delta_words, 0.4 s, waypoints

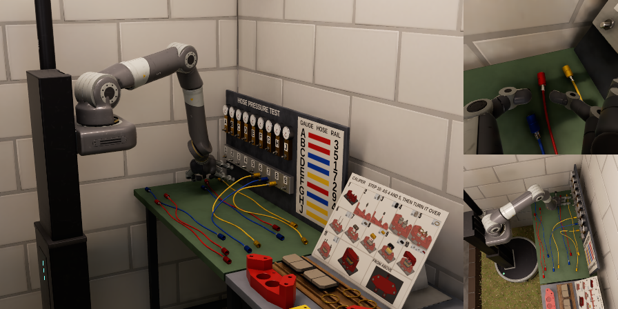R -121 794 2584, 4 70 71, 99 -11 5, 29, tips 0 -27 158, 30 123 158, 0 25 160, -30 122 159. Base. Camera 830, 0 26 97, 100 1 0

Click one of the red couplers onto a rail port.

R right 3 down 4 away 9 open 1t500500500i500502498m500500500r500504496 B500500500
